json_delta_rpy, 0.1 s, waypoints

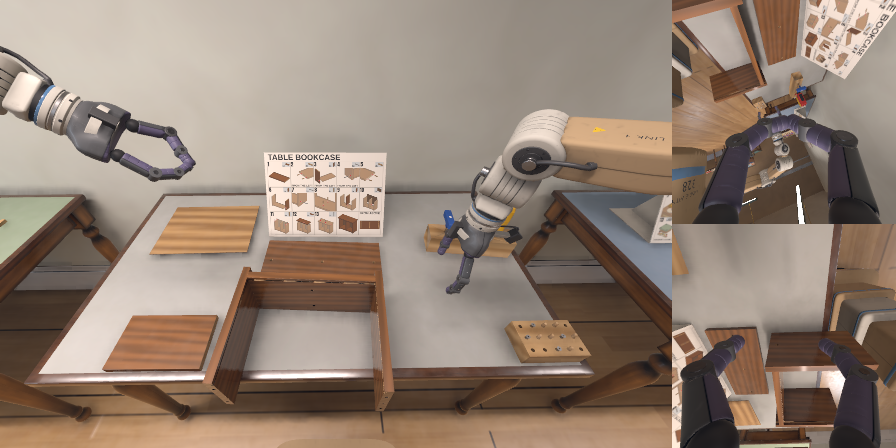R 447 -244 245, 1 13 -99, -99 11 0, 88, tips 0 -55 146, 0 50 147. L 499 259 471, 21 -71 -67, 94 -4 34, 0, tips 0 10 141, 0 0 140. Base. Head 0 44. Camera 100 1 721, 72 0 -70, 0 -100 0

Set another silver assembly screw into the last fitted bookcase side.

{"right": {"position": {"x": -8.2, "y": -26.6, "z": -14.5}, "rotation": {"roll": -1.0, "pitch": 0.2, "yaw": -0.9}, "grip": 0.62, "thumb": {"thumb_x": 0.0, "thumb_y": 4.6, "thumb_z": 0.0}, "index": {"index_x": 0.0, "index_y": -8.1, "index_z": -4.0}}, "left": {"position": {"x": 0.0, "y": 1.0, "z": -0.6}, "rotation": {"roll": -0.3, "pitch": 0.1, "yaw": -0.7}, "thumb": {"thumb_x": 0.0, "thumb_y": -27.0, "thumb_z": -18.8}, "index": {"index_x": 0.0, "index_y": 35.8, "index_z": -33.5}}, "base": {"forward": -0.2, "left": -0.1, "turn_left": 0.0}, "head": {"pan": -0.3, "tilt": 0.0}}
